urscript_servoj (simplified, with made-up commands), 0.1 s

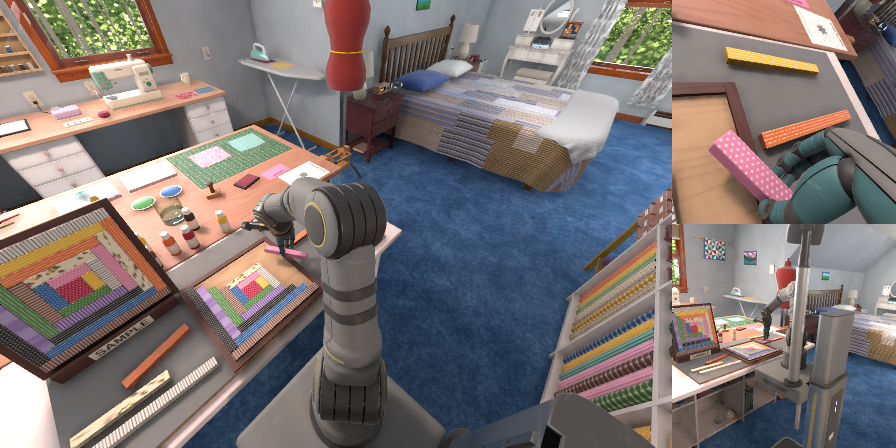R joints 51 22 36 111 -42 43 73, 451 -160 71, -13 24 -96, 46 -84 -28, 18, tips 13 24 104, 20 54 105, 6 54 105. Torso joints 554. Base. Camera -4 99 670, 49 -52 -70, -73 -69 0
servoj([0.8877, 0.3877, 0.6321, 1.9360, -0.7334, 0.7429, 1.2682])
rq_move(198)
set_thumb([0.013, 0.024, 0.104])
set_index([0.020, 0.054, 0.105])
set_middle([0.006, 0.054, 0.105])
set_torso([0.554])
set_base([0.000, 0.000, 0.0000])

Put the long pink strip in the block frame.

servoj([0.8175, 0.4010, 0.6099, 1.9119, -0.6860, 0.8383, 1.4474])
rq_move(246)
set_thumb([0.014, 0.034, 0.102])
set_index([0.019, 0.050, 0.104])
set_middle([0.006, 0.048, 0.103])
set_base([0.000, 0.000, -0.0001])
